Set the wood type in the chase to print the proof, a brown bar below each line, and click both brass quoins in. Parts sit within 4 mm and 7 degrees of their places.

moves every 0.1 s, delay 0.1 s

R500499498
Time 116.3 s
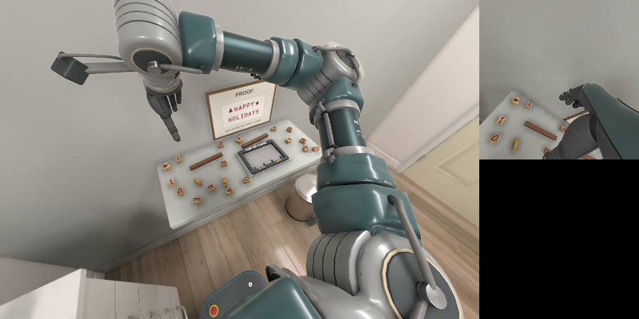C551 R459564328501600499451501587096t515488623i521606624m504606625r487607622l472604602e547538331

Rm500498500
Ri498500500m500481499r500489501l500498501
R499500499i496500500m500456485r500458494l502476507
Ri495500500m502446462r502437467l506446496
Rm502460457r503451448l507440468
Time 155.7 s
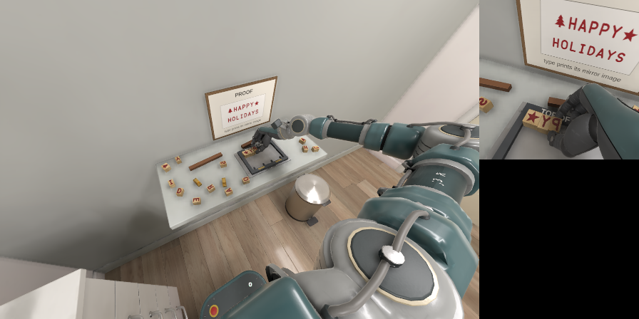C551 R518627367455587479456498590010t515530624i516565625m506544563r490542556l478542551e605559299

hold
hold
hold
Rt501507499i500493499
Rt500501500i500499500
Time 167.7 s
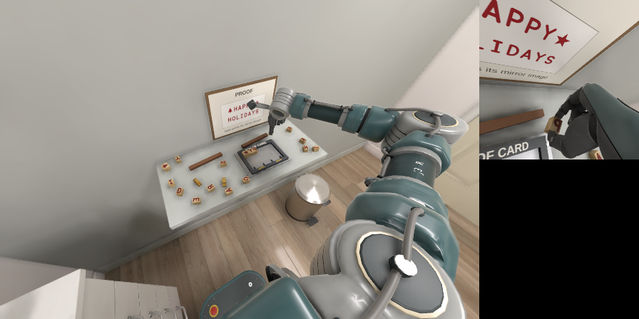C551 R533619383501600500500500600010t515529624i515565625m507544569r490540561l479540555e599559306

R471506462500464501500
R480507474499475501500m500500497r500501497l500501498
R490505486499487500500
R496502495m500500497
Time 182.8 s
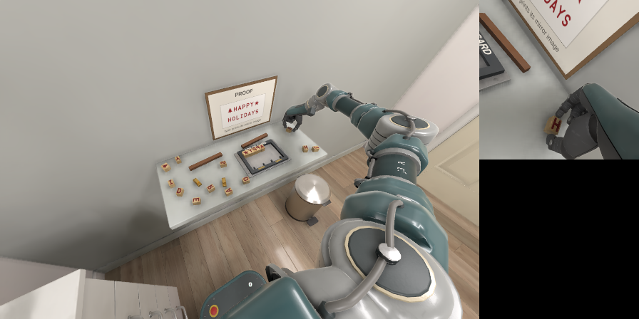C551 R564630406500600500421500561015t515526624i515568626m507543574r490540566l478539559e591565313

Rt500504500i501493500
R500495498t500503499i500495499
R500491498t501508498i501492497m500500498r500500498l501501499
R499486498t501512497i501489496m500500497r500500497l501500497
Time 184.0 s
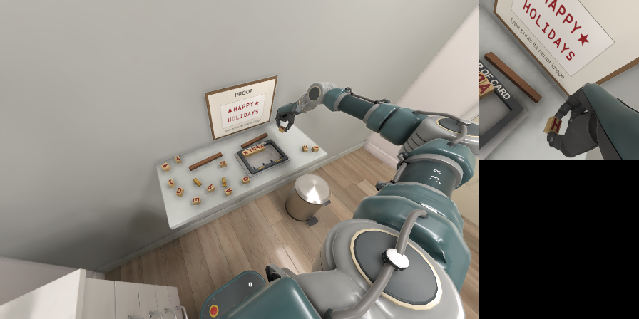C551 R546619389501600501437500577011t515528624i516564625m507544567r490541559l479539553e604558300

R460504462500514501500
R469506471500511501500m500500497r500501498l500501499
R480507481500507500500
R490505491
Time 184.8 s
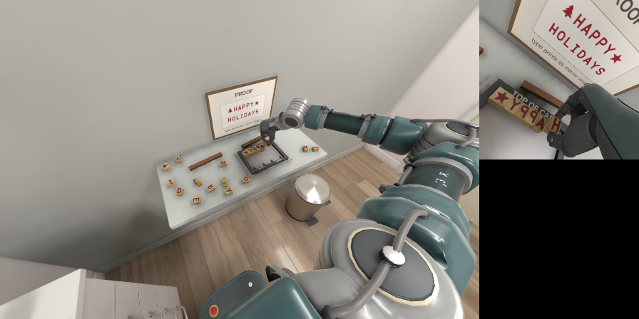C551 R530622373500600500453500588011t515528624i516564625m507545562r490543556l478542551e604558300

R501499499500501500500
R502500499501502500500
R501503499
R500505499
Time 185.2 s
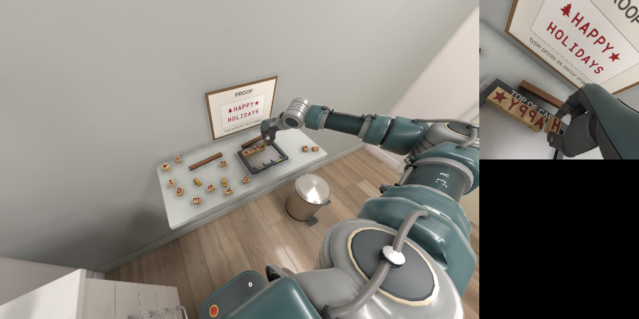C551 R530622374500600500455500589011t515528624i516564625m507545562r490543556l478542551e604558300

R500505499
R500505499
R499505499
R499505498
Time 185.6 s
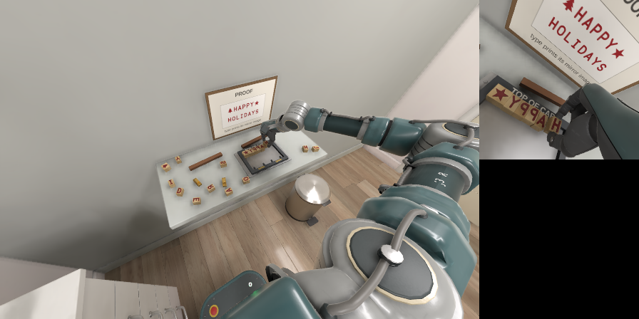C551 R530625374500600500455500589011t515528624i516564625m507545562r490543556l478542551e604559300

R499505498
R499504498
R498503499
hold
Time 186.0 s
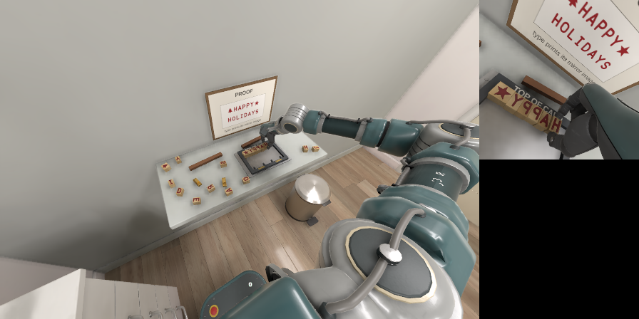C551 R530627374500600500454500589011t515528624i516564625m507545562r490543556l478542551e604559300

R499501499t502512497
hold
R499500499
hold
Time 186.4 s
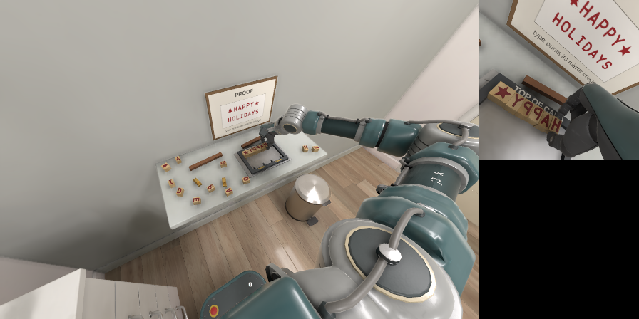C551 R530627374500600501455500589011t516528624i516563625m507545562r490543556l478542551e604559301

hold
Ri501490497
Rt501506499i501495499
Rt500499500i501500500
Ri500501500
Rt500499500i500502500
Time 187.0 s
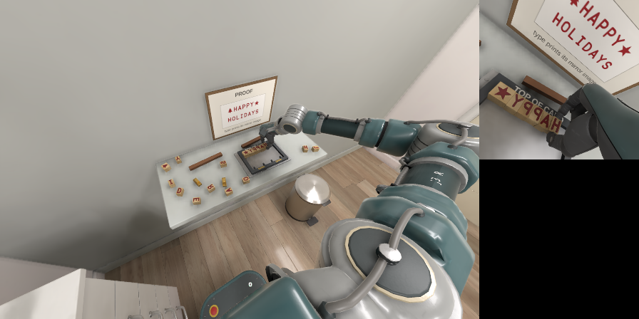C551 R530627374500600501455500589013t516526625i516564626m507545562r490543556l478542551e603559301

Rt500499500i499503500
Rt500497500i500504500
Ri500505500
Ri500505500
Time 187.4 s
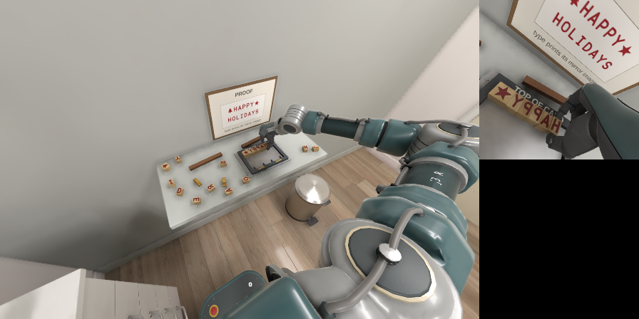C551 R530627374500600501455500589016t515524625i516566625m507545562r490543556l478542551e603559301

hold
Rt500501500
R500498498i500502501
R500497498
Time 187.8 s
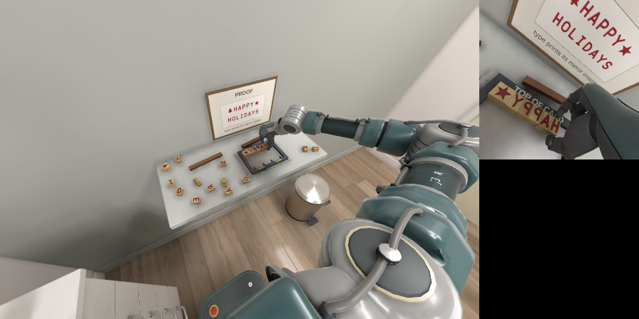C551 R530627374500600500454500589019t515524625i516570625m507545562r490543556l478542551e604559301

R499494499
R499491499i500499500m500499505r500500503l501499504
R497489498500501500500m500499506r500499503l500499503
R493489496500503500500m499500507r500498507l501498505
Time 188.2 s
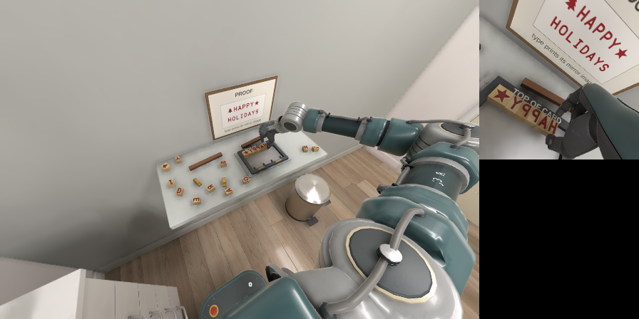C551 R529624374500600500455500589018t515524625i516570626m507544567r490542558l478541553e604559300

R483490494499506501500m499500506r500499503l500499503
R471492492499509502500m500500505r500500502e489501515
R458494488499513503500m500499503r500500502l500500502e482501522
R450494485500517503500i499499500m500500502
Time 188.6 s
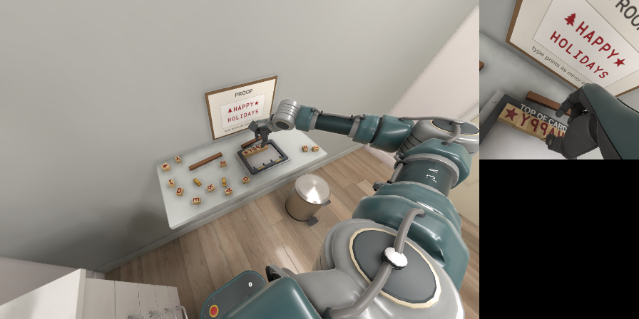C551 R518621371497600499467500594018t515524625i516570626m506543573r490541562l478539557e599559306

R444495483499519503500r500500502l501500502
R440496483499520504500r500500502l501500502
R439498482500520505500r500500502
R439497482501520505500e444507533
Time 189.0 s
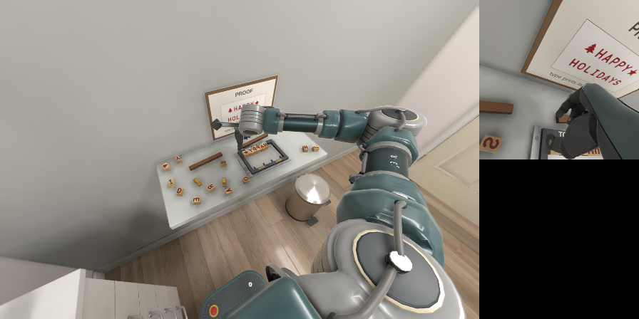C551 R494619364491600499495500600018t515524625i515570626m506544574r490541565l479539559e581563321

R440498481501520505500r500499501
R440498482501520504500
R440500481501520504500
R440500481501520504500e427510512
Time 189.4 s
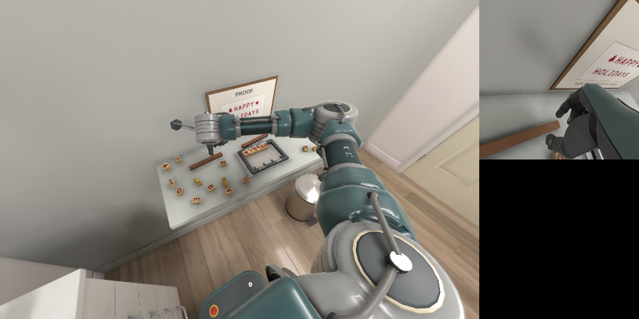C551 R468619356486599504524500597018t515524625i515570626m506544574r490540566l479539559e553567332

R440501481501520505500e426511504
R440502482502520505500e426511497
R444503482503519504500e430510491
R449504483503517503500e437507487
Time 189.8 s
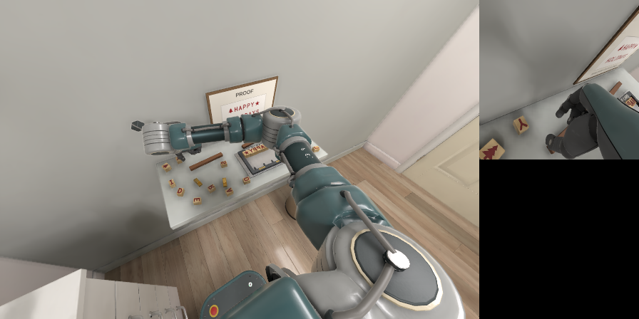C551 R444621349482598511551500586018t515524625i515570626m506544574r490540566l479539559e522572331

R457503485502514503500e447501486
R465504488502511502500e456495486
R476504492502508502500e470496489
R485507495501505501500
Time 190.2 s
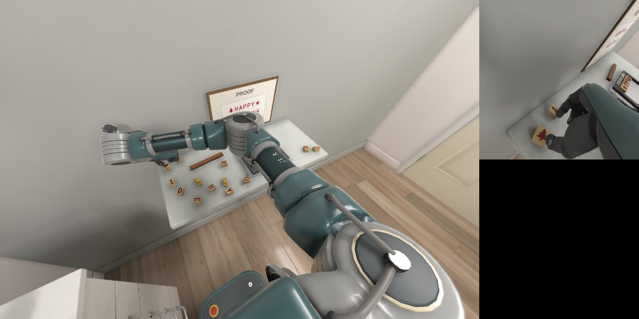C551 R429622345481597517565500576018t515524625i515570626m506544574r490540566l479539559e503571326

R494507497
R498503498
hold
hold
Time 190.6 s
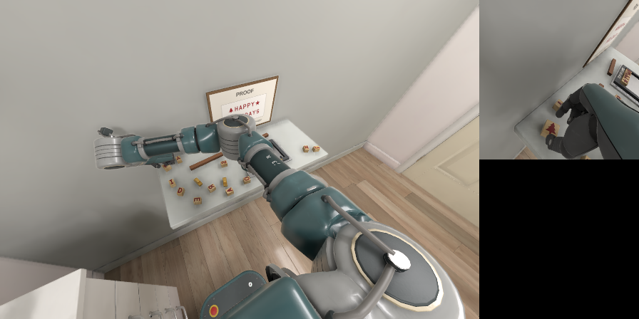C551 R427624344481597517567500575018t515524625i515570626m506544574r490540566l479539559e501572324

R500505499500499501500
R500511500
R500513500
R500511499
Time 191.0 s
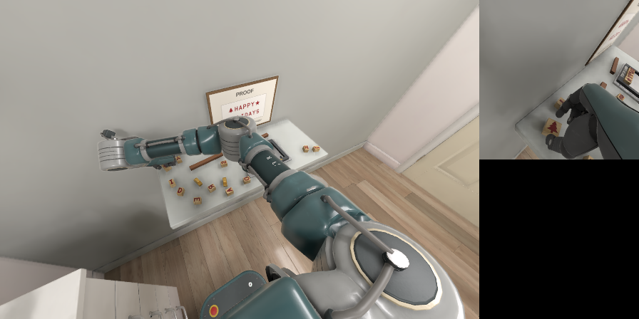C551 R427628345480597517566501575018t515524625i515570626m506544574r490540566l479539559e502574324

R500507498
hold
hold
R499501499t499504500i500495500
R499502499501499500500t500506500i501493500
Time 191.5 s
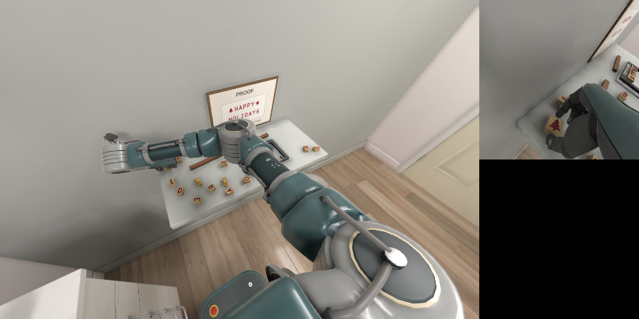C551 R427630345480597517566501575018t515524625i515570626m506544574r490540566l479539559e502575324

Rt500506500i501492500
R500499499t500503499
R500496499t500505498i500493498
R500492498t501509497i501490496m500500497r500501498l500500498
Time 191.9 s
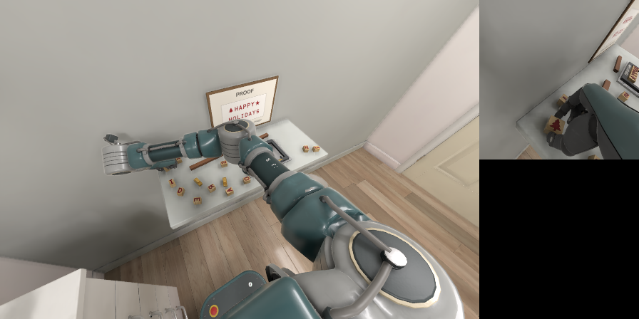C551 R427630345480596517565500576012t515527625i515565627m506544574r490540566l479539559e502575324

R500487498t501513497i501487496r500500497l501500497
R501484499i502489497m500500497r500500497
R505481500500499500500t501513497i502489497m500500497r500500497l501501497
R511480502500497500500m500500497r500500497e512487508
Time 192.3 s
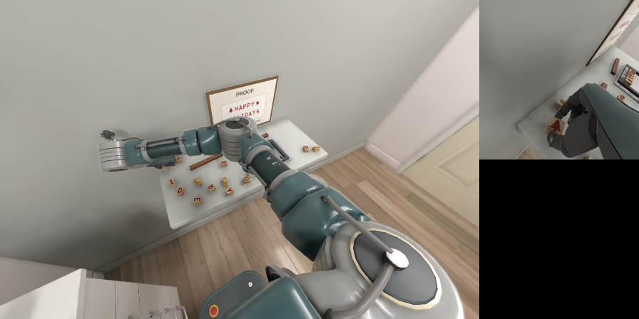C551 R427625345480596517565500576011t515528624i515563626m506544571r490540563l479539557e503572325

R523485506500493500500m500500497r500500497l500500498
R535492509500489499500m500500497r500501497l500500498
R547495513500485499500
R556495516500483500500m500500497r500501497l500501498e573491514
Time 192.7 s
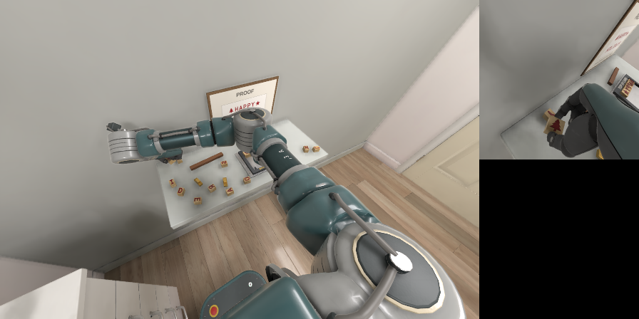C551 R439619348479597515555500583011t515528624i516563626m506544567r490541559l479540554e521569331

R562496518500481500500e584488508
R563497517500480500500m500500497r500501498l500501498e586488499
R563498517499480499500
R563498518499480499500
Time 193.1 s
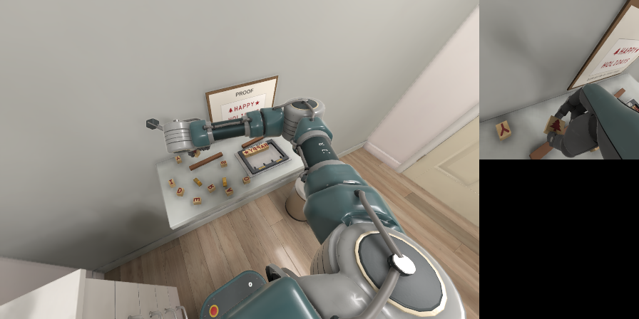C551 R464617355475596508530500595011t515528624i516563626m506544564r490542557l478541551e556564331

R564499518500480500500m500501499r499502499
R564500518500480500500e576490463
R564500518500480500500e568488458
R563500518500480500500
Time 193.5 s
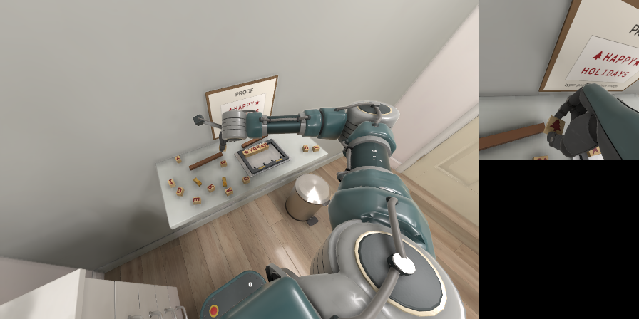C551 R491617363474597500501500600011t515528624i516564626m506545562r490543556l478541551e587560317

R563502517500480500500
R561502517500480500500
R556502516500481500500
R550503515500483500500
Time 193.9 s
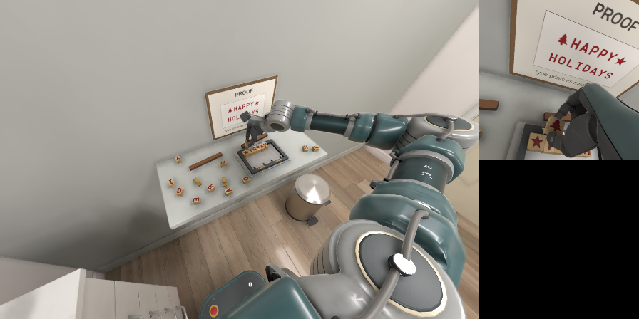C551 R517618371475596493472500596011t515528624i516564626m506545562r489543556l478541551e603558301

R541504511501486500500
R532504508501489500500
R520504504500493499500
R510505502500496499500
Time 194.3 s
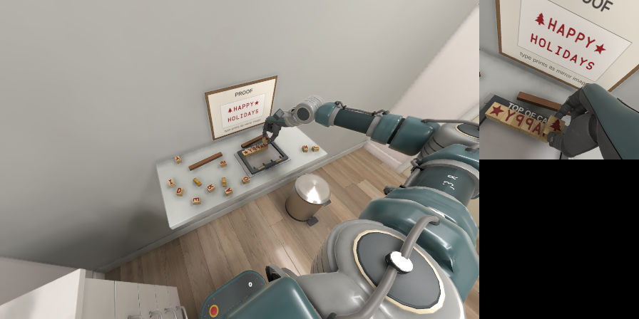C551 R533620376476596489456499590011t515528624i516564626m506545562r489543556l478541551e606557297

R504503500
hold
hold
hold
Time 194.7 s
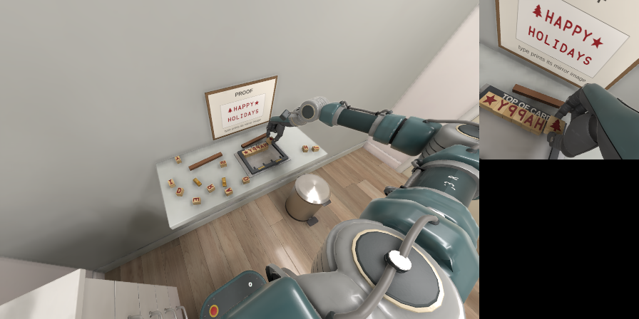C551 R535621377477597488454500589011t515528624i516564626m506545562r489543556l478541551e607557296

hold
R499500498
hold
R499500498
hold
R499499498
R499499498
hold
Rt502512497
R500500498500501500500
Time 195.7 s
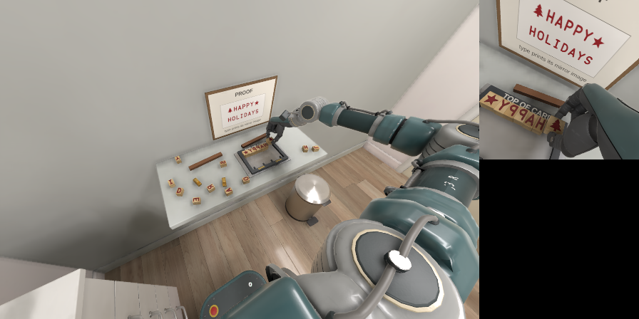C551 R535622377477597488454500589011t515528624i516564626m506545562r489543556l478541551e607557296

R500502498
R500505498
R500505499
R499505499
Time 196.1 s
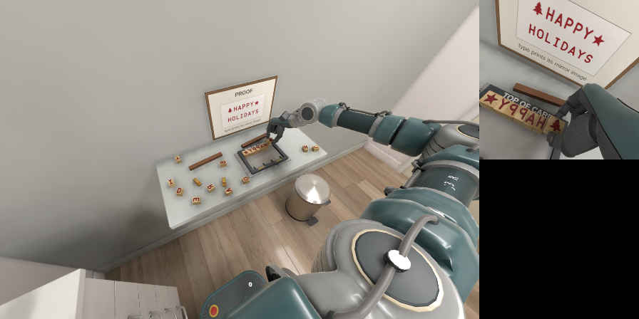C551 R535623376477597488454500589011t515528624i516563626m506545562r489543556l478541551e607558297

R499505498
R499505498
R499504499
R499503499
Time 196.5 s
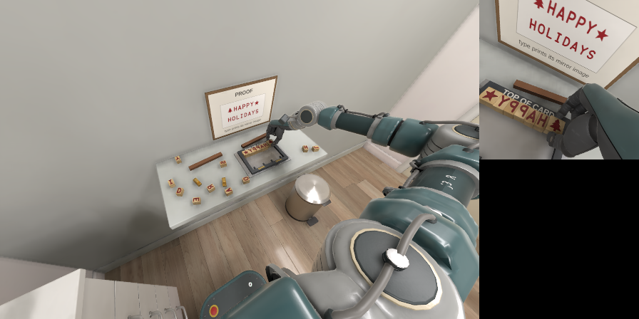C551 R535626376477597488454500589011t515528624i516563626m506545562r489543556l478541551e606558297

R499502499
R499502499
hold
hold
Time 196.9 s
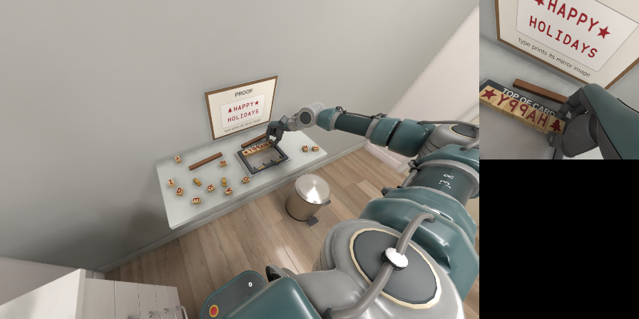C551 R535627377477597488454500589011t515528624i516563626m506545562r489543556l478541551e606558297

R499500498
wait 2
Rt501507498i501494498
Rt500501500i500499500
Rt500499500i500501500
Rt500499500i500502500
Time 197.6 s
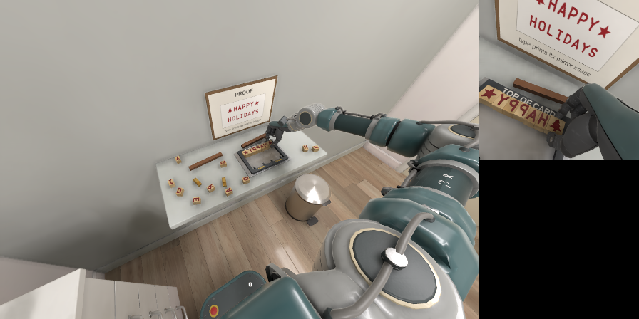C551 R535627377477597488454500589013t515527625i516564626m506545562r489543556l478541551e606558298

Rt500498500i500503500
Rt500498500i500503500
Rt500496500i500505500
Rt500498499i499506500
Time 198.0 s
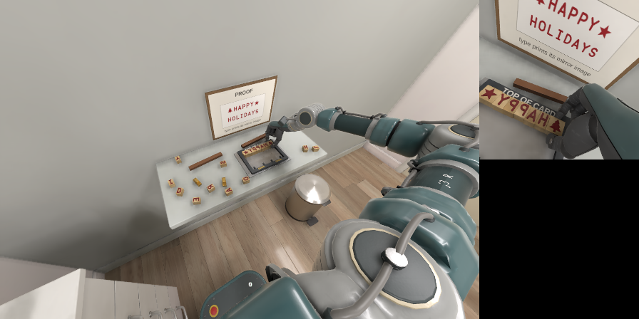C551 R535627377477597488454500589016t515524625i516566625m506545562r489543556l478541551e606558298

hold
Rt500501500i499504501
R500499499i500503501
R500497499
R500495499
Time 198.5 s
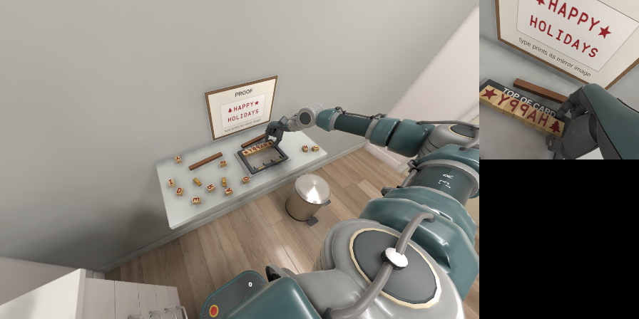C551 R535627377477597488454500589020t515523624i515571626m506545562r489543556l478541551e606558298

R499491498m500499502r500499502l500499501
R495488500501499498500i500498499m500499507r500498504l500499504
R485487506503497495500m500499508r501496505l500499503
R475489512505495491500m500499507r500499506l501499505
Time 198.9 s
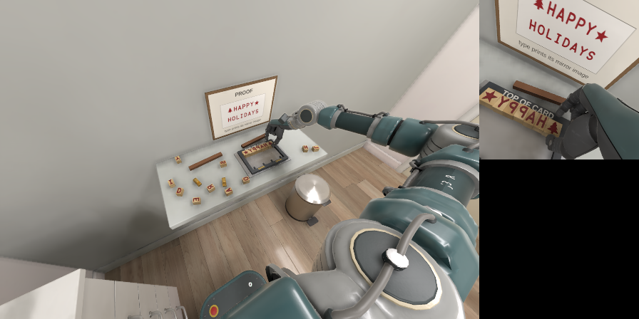C551 R534623377479597489453500588019t515524624i515571626m506544567r490542559l478540553e605558299

R468493517507493488500i500499500m500500502r500500504l501500503
R468499517508493488500m500500502r500501503l500501503e475500530
R473505514507494490500m500500502r500500502l500500502e477500524
R482506509505496493500r500500502
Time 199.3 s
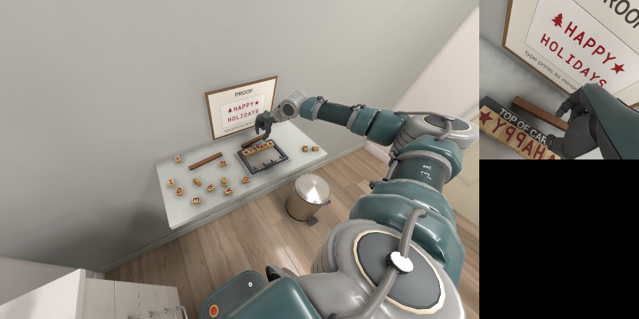C551 R522622384495600497445500584018t515524624i515570625m507543572r490541564l478540557e596559310

R492505502502498496500m500500502
Rl501499501
Rt500501500
hold
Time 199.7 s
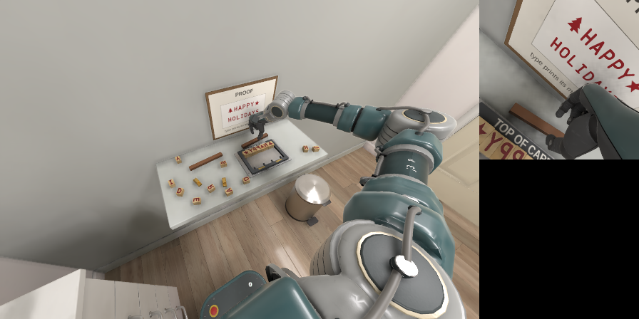C551 R519624386500600500443500582018t515524624i515570625m507543574r490541565l479539559e594559312

hold
R498502499t500502500i500498500
R498505499
R499509499t500507499i500494499m500500499r500500499l500500499
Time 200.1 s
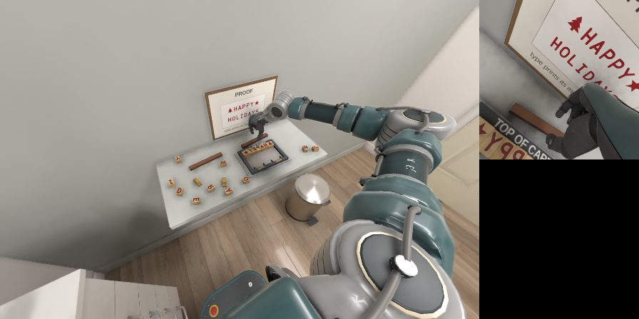C551 R519625386500600500443500582015t516526624i515568625m507543574r490541566l479539559e593560312

R499512499t499500500i500499500m500501500r500499501l500500501
R499513498t500504499i500496499r500499500l501500500
R500512498t500499500i500500501r500500501l500500501
Rt500503500i500498500l500500499
